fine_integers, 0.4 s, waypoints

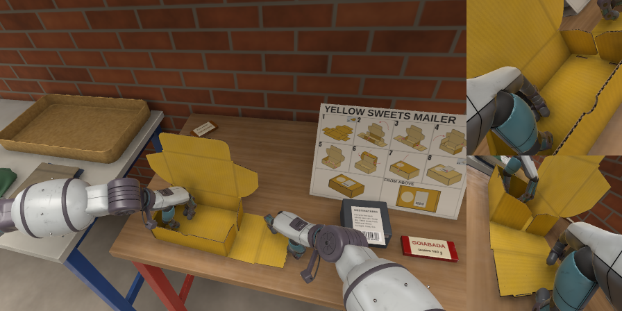R 705 -264 10, 18 22 -96, 56 78 28, 28, tips 23 24 134, 25 91 135, 9 54 93. L 705 57 22, 1 1 -100, -90 44 0, 27, tips 18 -34 152, 29 -79 154, 6 -82 154. Base. Camera 239 -357 835, 66 28 -69, 28 -95 -12
70475,-26351,1018,9263,28675,4056,2794,2289,2410,13425,2472,9085,13528,875,5402,9270,70489,5707,2247,-16536,26581,118,2661,1833,-3370,15220,2924,-7932,15358,571,-8211,15388,0,0,0

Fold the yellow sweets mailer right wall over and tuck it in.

70649,-25999,1723,9184,28176,5539,2502,2652,2708,13328,2489,9077,13523,875,5472,9205,70376,5886,180,-16533,26566,167,2727,2141,-3496,15326,3019,-8253,15471,573,-8232,15385,-4,6,1
